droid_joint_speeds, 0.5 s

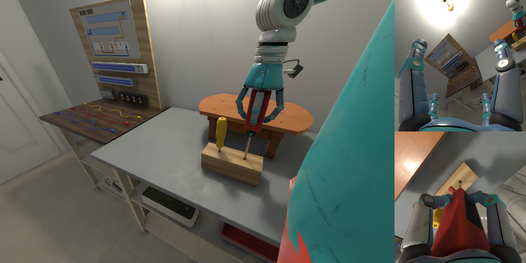R joints 9 113 -30 144 89 -59 -55, 229 -405 218, -1 1 -100, -24 97 1, 35, tips 0 -24 123, 24 0 122, 0 25 122, -25 0 122. L joints 38 55 22 94 -58 83 -119, 450 348 578, 34 -94 -7, -94 -34 5, 126, tips 0 73 123, 73 0 123, 0 -73 123, -73 0 123. Torso joints 549. Base. Head -49 31. Camera 135 -68 366, 56 -64 -52, -75 -66 0

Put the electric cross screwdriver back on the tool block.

[-0.03, -0.09, -0.01, -0.01, -0.09, -0.04, 0.04, 0.84, 0.000, 0.000, 0.000, 0.000, 0.000, 0.000, 0.000, 0.000, 0.000, 0.000, 0.000, 0.000, 0.00, 0.00, 0.00, 0.00, 0.00, 0.00, 0.00, 0.00, 0.000, 0.000, 0.000, 0.000, 0.000, 0.000, 0.000, 0.000, 0.000, 0.000, 0.000, 0.000, 0.000, 0.000, 0.000, 0.000, 0.00, 0.00]
